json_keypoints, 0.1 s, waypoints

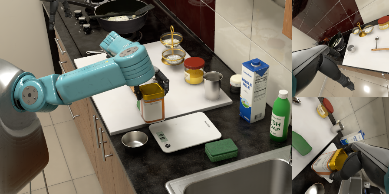R 395 -435 141, -25 -23 -94, 70 -72 -1, 77, tips 15 4 124, 22 103 125, 4 91 125. L 495 -26 314, 0 0 -100, -100 0 0, 96, tips 15 12 123, 21 -106 124, 4 -106 125. Camera -863 -1063 1056, 74 38 -55, 42 -90 -6
{"right": {"points": [424.9, -407.7, 254.0, 361.2, -400.5, 141.5, 429.1, -470.3, 140.7], "thumb": [15.3, 4.5, 124.1], "index": [21.6, 103.3, 125.1], "middle": [4.1, 90.6, 125.3]}, "left": {"points": [494.8, -26.2, 434.2, 436.8, -26.4, 314.2, 552.8, -26.3, 314.2], "thumb": [15.2, 11.9, 123.1], "index": [21.2, -105.6, 124.2], "middle": [4.1, -106.2, 125.3]}}

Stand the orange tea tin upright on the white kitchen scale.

{"right": {"points": [444.5, -482.3, 253.3, 386.5, -481.6, 140.4, 444.0, -540.6, 140.5], "thumb": [16.8, 32.7, 121.6], "index": [20.1, 87.2, 128.5], "middle": [4.4, 82.1, 124.3]}, "left": {"points": [494.8, -26.2, 433.8, 436.8, -26.4, 313.8, 552.8, -26.2, 313.8]}}
